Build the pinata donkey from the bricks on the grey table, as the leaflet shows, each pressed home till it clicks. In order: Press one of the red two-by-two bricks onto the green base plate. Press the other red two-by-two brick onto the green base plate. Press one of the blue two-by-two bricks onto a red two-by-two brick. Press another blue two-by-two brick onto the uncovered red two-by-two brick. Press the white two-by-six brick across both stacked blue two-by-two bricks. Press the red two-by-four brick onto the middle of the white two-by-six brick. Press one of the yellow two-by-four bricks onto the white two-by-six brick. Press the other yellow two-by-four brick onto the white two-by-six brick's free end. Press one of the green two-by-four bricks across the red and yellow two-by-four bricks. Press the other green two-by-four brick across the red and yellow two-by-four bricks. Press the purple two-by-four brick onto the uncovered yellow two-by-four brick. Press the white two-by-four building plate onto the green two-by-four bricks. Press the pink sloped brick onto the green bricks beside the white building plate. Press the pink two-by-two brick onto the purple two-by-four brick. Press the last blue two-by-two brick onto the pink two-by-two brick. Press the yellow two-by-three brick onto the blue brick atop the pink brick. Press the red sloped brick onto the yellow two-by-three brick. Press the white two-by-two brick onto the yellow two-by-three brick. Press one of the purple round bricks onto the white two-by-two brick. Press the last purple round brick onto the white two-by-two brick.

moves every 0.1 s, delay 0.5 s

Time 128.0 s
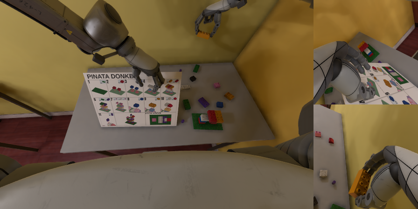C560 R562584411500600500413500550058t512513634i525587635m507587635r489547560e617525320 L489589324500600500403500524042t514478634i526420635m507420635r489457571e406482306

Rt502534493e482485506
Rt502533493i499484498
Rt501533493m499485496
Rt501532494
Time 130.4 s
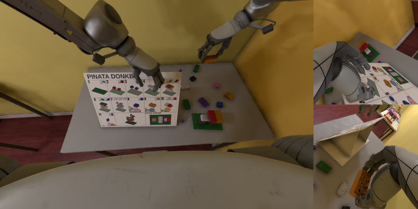C560 R562590367499600509403501478058t512513634i526587635m507587635r489547560e628510302 L489589324500600500403500524042t514478634i526420635m507420635r489457571e406482307

R499507469501481501500t501531494e501501499
R499507469500481501500t501531494
R499508470500482502500t501531494
R499510470501482502500t501531494
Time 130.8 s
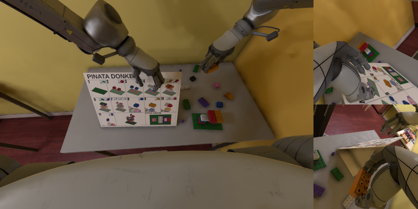C560 R562592354495599511413501452058t512513634i526587635m507587635r489547560e632511298 L489589324500600500403500524042t514478634i526420635m507420635r489457571e406482307

R499511469501481501500t501531494
R499512469501481501500t501531494
R499514469501482502500t501531494e499503503
R499517469500482502500t501531494
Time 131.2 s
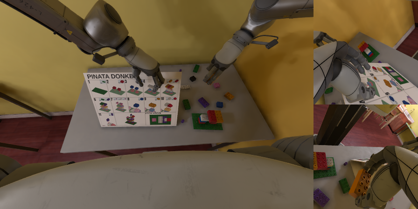C560 R562595341490599510430500429058t512513634i526587635m507587635r489547560e633512296 L489589324500600500403500524042t514478634i526420635m507420635r489457571e406482307

R499521470500481501500t501531494
R499525472500481501500t501531494i499485498
R499530476500482502500t501531494
R499534480500483502500t501531494
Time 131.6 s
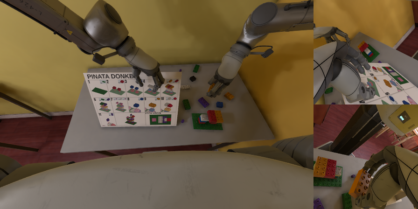C560 R561601328485598509452501412058t512513634i526587635m507587635r489547560e635515294 L489589324500600500403500524042t514478634i526420635m507420635r489457571e406482307

R500532487501486501500t501531494e492515518
R500525493501490501500t501531494e491512516
R499513497t501531494
R499503498500499500500t501531494
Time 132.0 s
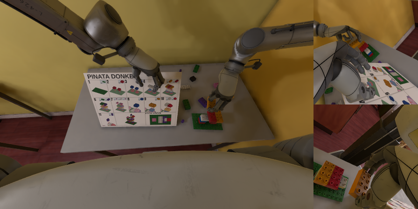C560 R561611316480598504478500403058t512513634i526587635m507587635r489547560e635518297 L489590324500600500403500524042t514478634i526420635m507420635r489457571e406482307

Rt501531494
R499499499t501531494
Rt501531494
Rt501531494
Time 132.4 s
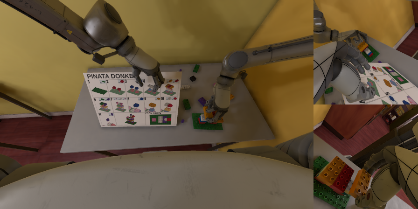C560 R561623312478597501496500400058t512513634i526587635m507587635r489547560e632523303 L489589324500600500403500524042t514478634i526420635m507420635r489457571e406482306

Rt501531494
R499500500t501531494
Rt501531494
Rt501531494
Rt501531494
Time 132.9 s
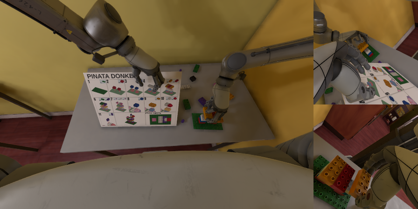C560 R561624312478597501496500400058t512513634i526587635m507587635r489547560e632524304 L489589324500600500403500524042t514478634i526420635m507420635r489457571e406482307

Rt501531494
R499500498t501531494
R499502497t501531494
R500506497t501531494
R500509498t501531494
R500511499t501531494
R500510499t501531494
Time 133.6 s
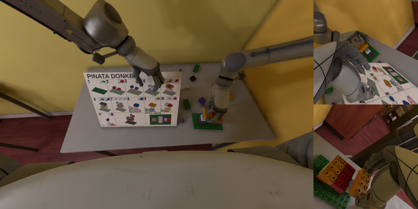C560 R561624312478597501496500400058t512513634i526587635m507587635r489547560e632524304 L489589324500600500403500524042t514478634i526420635m507420635r489457571e406482307

R500508499t501531494
R500505499t501531494
R500503499t501531494
Rt501531494
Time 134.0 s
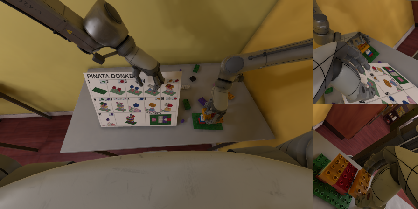C560 R561627311478597501496500400058t512513634i526587635m507587635r489547560e632526305 L489589324500600500403500524042t514478634i526420635m507420635r489457571e406482307

Rt501531494
Rt501531494
Rt501531494
R500500499t501531494
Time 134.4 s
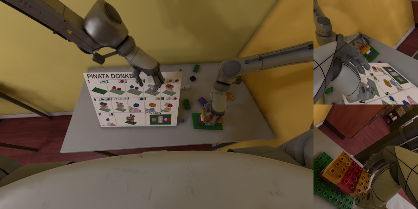C560 R562631311478597501496500400058t512513634i526587635m507587635r489547560e631528306 L489589324500600500403500524042t514478634i526420635m507420635r489457571e406482307

R500498499t501531494
R500497498t501531494
Rt501531494
R499499498t501531494
R499502498t501531494
R499503499t501531494
Rt501531494
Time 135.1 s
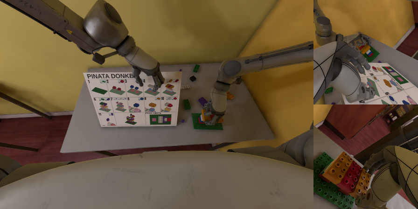C560 R562630311478597501496500400058t512513634i526587635m507587635r489547560e631528306 L489589324500600500403500524042t514478634i526420635m507420635r489457571e406482307

Rt501531494
Rt501531494
Rt501531494
R500502499t501531494
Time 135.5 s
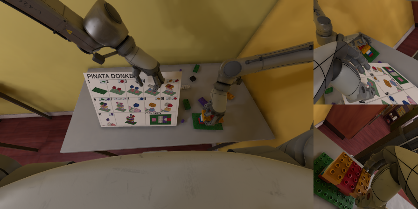C560 R562631311478597501496500400058t512513634i526587635m507587635r489547560e632528305 L489589324500600500403500524042t514478634i526420635m507420635r489457571e406482307

R500505499t501531494
R500507500t501531494
R501509500t501531494
R501509500t501532494
Rt503534493i499484498m499484497
Rt503536492i499483497m499484496
Rt503536492m500483496
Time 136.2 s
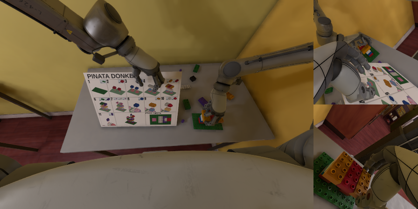C560 R562631311478597501496500400058t512513634i526587635m507587635r489547560e632529306 L489589324500600500403500524042t514478634i526420635m507420635r489457571e406482307

Rt503536492
R500505499t501519498i499491500m500491499
R500499499t500499500i500500501m499500500
R500497499
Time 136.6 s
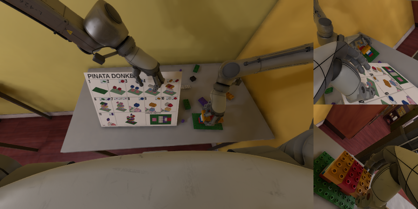C560 R562632312477597501496500400058t512513634i526587635m507587635r489547560e632529307 L490589325500600500403500524042t514478634i526420635m507420635r489457571e406482307

R499498499t500499500i500501500m499500500e496497504
Rm500501500
Rt500500499i500501500
R499492499t499496500i500504500m500505500
R500483499500501500500t499493500i500507500m500507500r500498505
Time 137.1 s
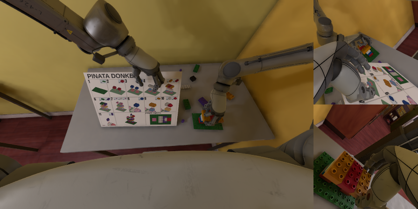C560 R562631311478597501496500400061t512512634i526588636m506588635r489547560e632529306 L489589324500600500403500524042t514478634i526420635m507420635r489457571e406482307

R500475506500505500500t499495500i500506500
R501470520500511499500t500498500i500503500m501502500r500499506
R502473531500515498500t500501500r500499506
R503481537499518498500r500499505
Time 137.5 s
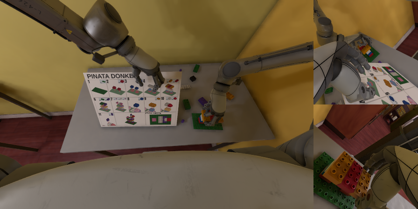C560 R562631311478597501496500400063t512510633i526589635m506590635r489547560e631528306 L489589324500600500403500524042t514478634i526420635m507420635r489457571e406482306

R503489539499519498500r500499504e495496506
R503494539500518498500r500499502e493497509
R502495537500518497500
R502496534499519497500
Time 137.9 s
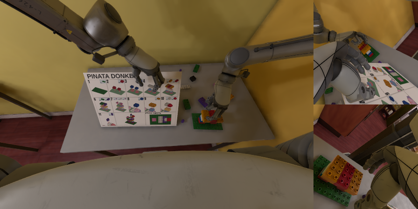C560 R563620317479598503485500401075t511505634i526596636m507596635r489545566e633523302 L489589324500600500403500524042t514478634i526420635m507420635r489457571e406482307

R502497532499519498500
R503499532500518498500
R503499532500518498500e493500509
R502499531500518498500
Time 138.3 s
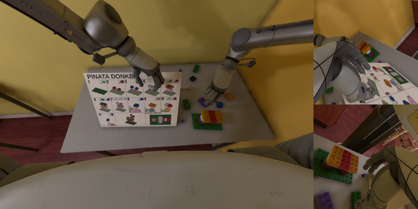C560 R564617334483598507459500409074t511506634i526596636m507595635r489544571e632521303 L489589324500600500403500524042t514478634i526420635m507420635r489457571e406482307

R501499531499519499500
R502500530499519499500
R502501530499518499500
R502501530499518499500e491503511
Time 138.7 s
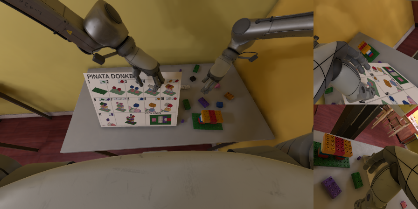C560 R566616348489599509436500423073t511506634i526596636m507595635r489543571e630522305 L489589324500600500403500524042t514478634i526420635m507420635r489457571e406482307

R502502530499519499500e490502512
R502502530499519498500
R503503530499518498500
R502503531499518499500
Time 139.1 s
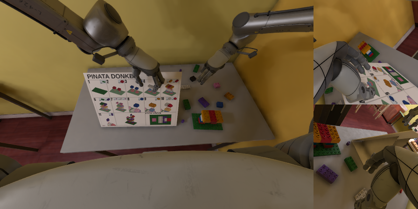C560 R567616362493599509417499444073t511506634i526596636m507595635r489543571e628523309 L489589324500600500403500524042t514478634i526420635m507420635r489457571e406482306

R503503531499518500500
R503504532499519500500
R502506532499519499500
R502507534499519499500e487517515
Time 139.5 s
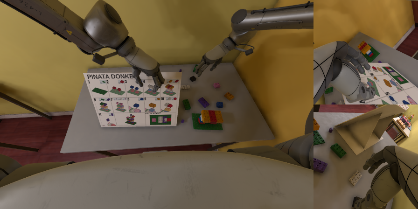C560 R568618375497600507405500469073t511506634i526596636m507595635r489543571e624524313 L489589324500600500403500524042t514478634i526420635m507420635r489457571e406482307

R502508535499518500500e488523514
R503511535499518500500
R504516536499518500500
R503521535499518500500
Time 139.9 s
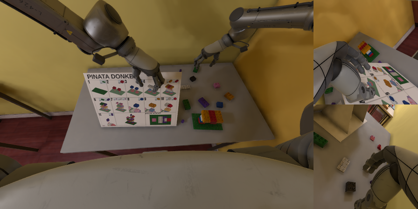C560 R570620389499600505400500496073t511506634i526596636m507595635r489543571e620528318 L489589324500600500403500524042t514478634i526420635m507420635r489457571e406482306

R502524528499516500500
R501524517500512500500
R500518506501507500500e493519504
R500508501e498511500
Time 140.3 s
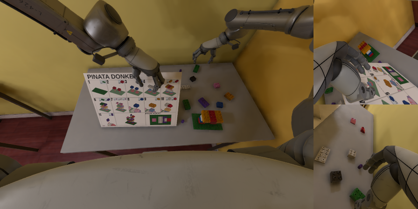C560 R571624405500600501403500523073t511506634i526596636m507595635r489543571e615535324 L489590324500600500403500524042t514478634i526420635m507420635r489457571e406482306

Re498507501
hold
hold
hold
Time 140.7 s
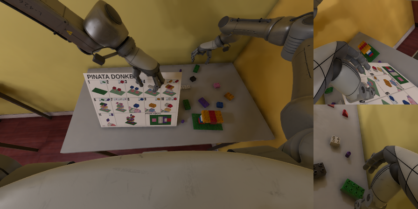C560 R573634415500600499409500542073t511506634i526596636m507595635r489543571e607545329 L489590324500600500403500524042t514478634i526420635m507420635r489457571e406482306

hold
R499498498
hold
hold
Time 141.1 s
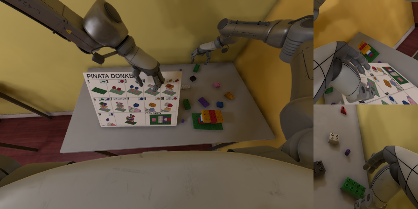C560 R573635416500600500410500543073t511506634i526596636m507595635r489543571e607547329 L489589324500600500403500524042t514478634i526420635m507420635r489457571e406481306

hold
Re498507501
R499499498e503514497
Re507522493
Re506526494
Re504527494
Re502527494
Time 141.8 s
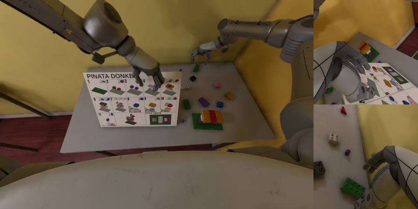C560 R573635415500600500410500543073t511506634i526596636m507595635r489543571e607547329 L489589324500600500403500524042t514478634i526420635m507420635r489457571e406482306

Re500528494
Re497529496
Re495529495
R499498499e492529497
